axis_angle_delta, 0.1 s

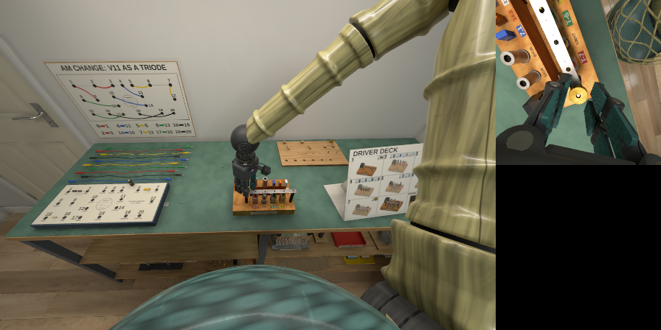R 534 -87 146, 0 0 -100, -66 75 0, 31. Base. Camera 130 -16 679, 69 -13 -71, -19 -98 0

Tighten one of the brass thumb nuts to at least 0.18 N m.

position: 0.0 -0.1 0.0; rotation: 0.00 0.00 1.00 27.2
base: 0.0 0.0 0.0
